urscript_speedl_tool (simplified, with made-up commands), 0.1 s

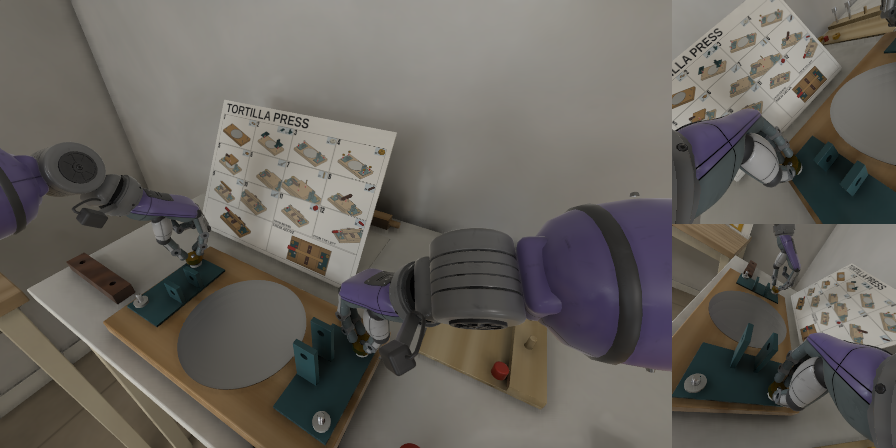R 37 379 250, 0 100 0, -60 -1 80, 10, tips 15 33 125, 24 58 124, 6 60 125, -10 40 66. L -274 378 433, 0 100 1, -75 1 -66, 11, tips 15 -33 124, 23 -60 125, 6 -59 125, -10 -40 66. Base. Camera 447, 0 59 81, 100 0 0

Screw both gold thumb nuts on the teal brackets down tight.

right: speedl(in_tool([-0.003, 0.005, -0.002, 0.01, -0.01, 2.11]), a=5)
right: rq_move(225)
right: set_thumb([0.000, 0.000, 0.000])
right: set_index([0.000, 0.000, 0.000])
right: set_middle([0.000, 0.000, 0.000])
right: set_ring([0.000, 0.000, 0.000])
left: speedl(in_tool([0.000, 0.000, 0.000, 0.00, 0.00, 1.96]), a=5)
left: rq_move(223)
left: set_thumb([0.000, 0.000, 0.000])
left: set_index([0.000, 0.000, 0.000])
left: set_middle([0.000, 0.000, 0.000])
left: set_ring([0.000, 0.000, 0.000])
set_base([0.000, 0.000, 0.00])
